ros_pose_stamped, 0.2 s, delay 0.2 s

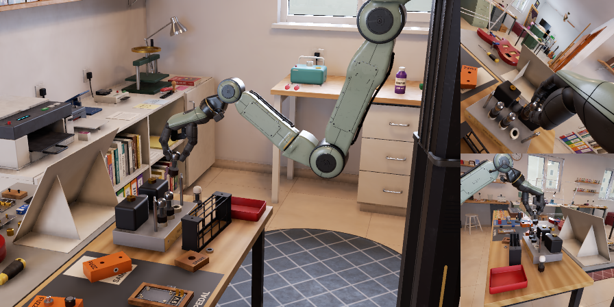R 640 -111 254, 19 -3 -98, 98 -8 19, 17, tips 20 38 148, 30 76 150, 7 74 149, -14 52 68. Base. Camera 383 1571 839, 5 -94 -32, -100 -6 0
pose: {position: {x: 0.6402, y: -0.1108, z: 0.2536}, orientation: {x: 0.731, y: 0.675, z: 0.060, w: 0.078}}
gripper: {position: 0.0175}
thumb: {thumb_x: 0.0197, thumb_y: 0.0384, thumb_z: 0.1481}
index: {index_x: 0.0305, index_y: 0.0760, index_z: 0.1498}
middle: {middle_x: 0.0071, middle_y: 0.0740, middle_z: 0.1491}
ring: {ring_x: -0.0135, ring_y: 0.0521, ring_z: 0.0677}
base: {forward: 0.0000, left: 0.0000, turn_left: 0.000}

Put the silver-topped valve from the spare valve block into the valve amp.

pose: {position: {x: 0.6513, y: -0.1477, z: 0.1982}, orientation: {x: 0.734, y: 0.679, z: 0.000, w: 0.002}}
gripper: {position: 0.0025}
thumb: {thumb_x: 0.0235, thumb_y: 0.0680, thumb_z: 0.1362}
index: {index_x: 0.0281, index_y: 0.0597, index_z: 0.1439}
middle: {middle_x: 0.0075, middle_y: 0.0610, middle_z: 0.1432}
ring: {ring_x: -0.0135, ring_y: 0.0522, ring_z: 0.0677}
base: {forward: -0.0001, left: 0.0000, turn_left: 0.000}
